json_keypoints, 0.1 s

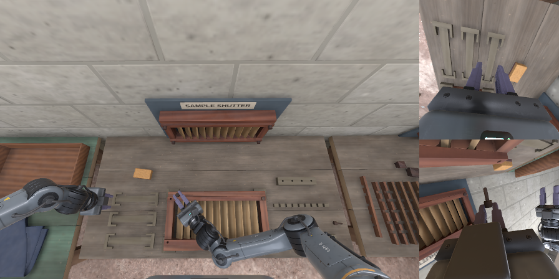R 256 139 150, 72 63 -30, -64 77 9, 16. L 232 435 172, 0 2 -100, 100 -1 0, 32. Base. Head 0 69. Camera 216 0 943, 36 0 -93, 0 -100 0
{"right": {"points": [169.7, 63.8, 185.8, 267.3, 125.5, 148.3, 244.2, 153.2, 151.5]}, "left": {"points": [232.5, 432.7, 291.6, 258.3, 434.6, 171.6, 206.2, 434.9, 171.7]}, "base": [0.0, 0.0, 0.000], "head": [-0.002, 1.200]}

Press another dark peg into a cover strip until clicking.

{"right": {"points": [169.2, 87.2, 172.3, 257.5, 160.6, 135.9, 243.1, 175.1, 136.0]}, "left": {"points": [232.4, 432.7, 291.6, 258.2, 434.5, 171.5, 206.1, 434.8, 171.6]}, "base": [0.1, 0.0, 0.000]}
